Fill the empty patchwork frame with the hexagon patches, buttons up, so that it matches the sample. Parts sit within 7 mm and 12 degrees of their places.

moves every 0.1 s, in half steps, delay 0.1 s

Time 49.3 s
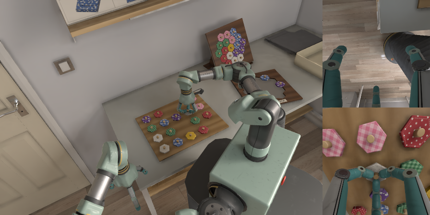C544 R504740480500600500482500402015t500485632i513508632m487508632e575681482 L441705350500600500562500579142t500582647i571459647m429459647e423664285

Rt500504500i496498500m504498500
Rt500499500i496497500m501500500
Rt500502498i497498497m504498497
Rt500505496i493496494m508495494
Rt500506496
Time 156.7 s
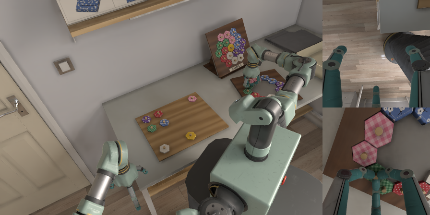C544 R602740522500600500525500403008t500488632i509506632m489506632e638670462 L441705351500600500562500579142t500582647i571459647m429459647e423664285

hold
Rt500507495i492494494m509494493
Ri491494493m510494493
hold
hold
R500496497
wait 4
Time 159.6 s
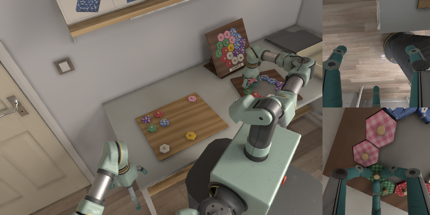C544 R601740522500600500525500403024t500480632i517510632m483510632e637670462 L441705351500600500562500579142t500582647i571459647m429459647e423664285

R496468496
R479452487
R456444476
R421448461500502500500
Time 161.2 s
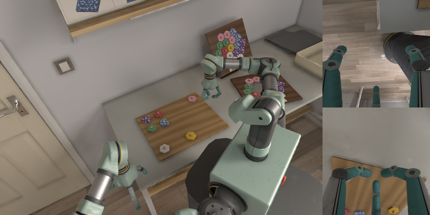C544 R534729492500600500519500402024t500480632i517510632m483510632e603677479 L441705351500600500562500579142t500582647i571459647m429459647e423664285

R352496430499506501500
R351498429
R351498429501504501500
R351498429500504500500
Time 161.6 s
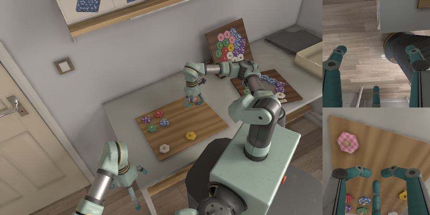C544 R509729480500600500516500401024t500480632i517510632m483510632e579680482 L441705350500600500562500579142t500582647i571459647m429459647e423664285

R352498430501504501500
R352496430499504501500
R354496432501504501500
R358498433501504501500
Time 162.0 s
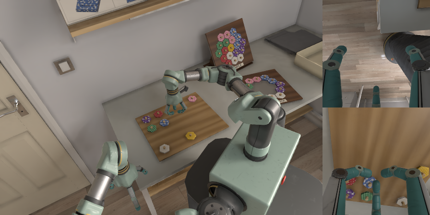C544 R484729469500600500514500401024t500480632i517510632m483510632e553681478 L440705350500600500562500579142t500582647i571459647m429459647e423664285

R365498437501504501500
R385498446
R408500457
R438498469500502503500
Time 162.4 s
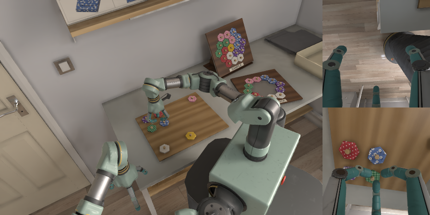C544 R460729458501600500512500401024t500480632i517510632m483510632e529679468 L440705350500600500562500579142t500582647i571459647m429459647e423664285

R463498480
R484498490
hold
hold
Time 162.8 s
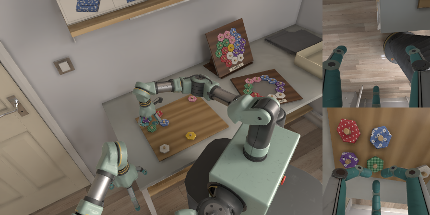C544 R452729454500600500511500401024t500480632i517510632m483510632e521679462 L440705350500600500562500579142t500582647i571459647m429459647e423664285

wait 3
R506498503
R507498504
hold
hold
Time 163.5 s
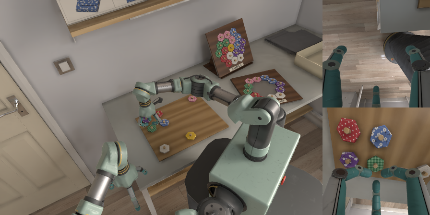C544 R452729454500600500511500401024t500480632i517510632m483510632e522679462 L440705350500600500562500579142t500582647i571459647m429459647e423664285

hold
R503510500
R503524503
R503536503
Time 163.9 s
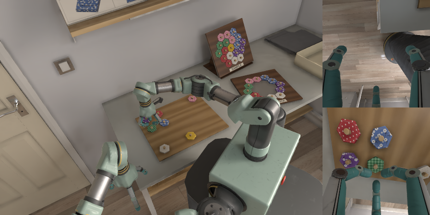C544 R452730454500600500511500401024t500480632i517510632m483510632e522679463 L440705350500600500562500579142t500582647i571459647m429459647e423664285

R503540503
R503538500
R503532500
R503524500500500500500
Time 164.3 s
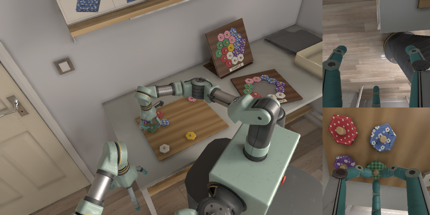C544 R452737455500600500511500401024t500480632i517510632m483510632e522683462 L440705350500600500562500579142t500582647i571459647m429459647e423664285

R503514500
R503506500
hold
hold
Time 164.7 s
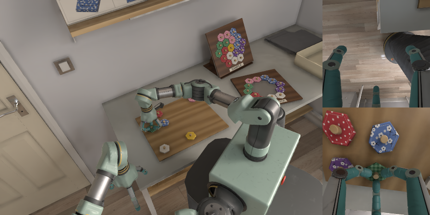C544 R452740455500600500511500401024t500480632i517510632m483510632e522686462 L440705350500600500562500579142t500582647i571459647m429459647e423664285

hold
Rt500504500i497498500m503498500
Rt500505500i496497500m504498500
Rm504498500
Rt500504500i496498500m504498500
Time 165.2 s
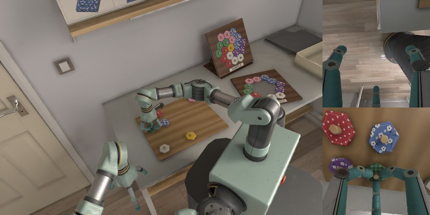C544 R452740455500600500511500401017t500484632i514508632m486509632e522686462 L440705350500600500562500579142t500582647i571459647m429459647e423664285

Rt500504500i496498500m504497500
Rt500504500i496498500m504497500
Rt500499500i496498500m500499500
Rt500502498i497498497m503498497
